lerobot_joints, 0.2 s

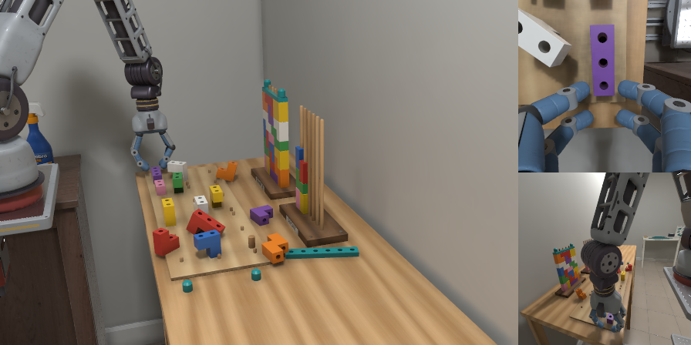R joints -42 35 123 -11 28 -128, 602 272 877, 0 -12 -99, -100 1 0, 29, tips 18 -23 145, 18 22 145, -18 21 145, -18 -21 145. Torso joints 453. Camera 498 -1220 1386, 24 91 -35, 96 -27 -4
{"j1.pos": -41.5, "j2.pos": 34.7, "j3.pos": 122.8, "j4.pos": -10.9, "j5.pos": 27.6, "j6.pos": -128.1, "grip.pos": 23, "thumb_x.pos": 18.4, "thumb_y.pos": -22.8, "thumb_z.pos": 145.2, "index_x.pos": 18.4, "index_y.pos": 22.0, "index_z.pos": 145.1, "middle_x.pos": -18.4, "middle_y.pos": 21.1, "middle_z.pos": 145.2, "ring_x.pos": -18.4, "ring_y.pos": -21.4, "ring_z.pos": 145.2, "t1.pos": 452.7}

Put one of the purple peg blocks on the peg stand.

{"j1.pos": -41.5, "j2.pos": 35.3, "j3.pos": 123.0, "j4.pos": -11.3, "j5.pos": 26.6, "j6.pos": -127.7, "grip.pos": 28, "thumb_x.pos": 18.4, "thumb_y.pos": -25.8, "thumb_z.pos": 147.0, "index_x.pos": 18.4, "index_y.pos": 26.5, "index_z.pos": 146.9, "middle_x.pos": -18.4, "middle_y.pos": 25.8, "middle_z.pos": 147.1, "ring_x.pos": -18.4, "ring_y.pos": -26.0, "ring_z.pos": 147.1, "t1.pos": 452.8}
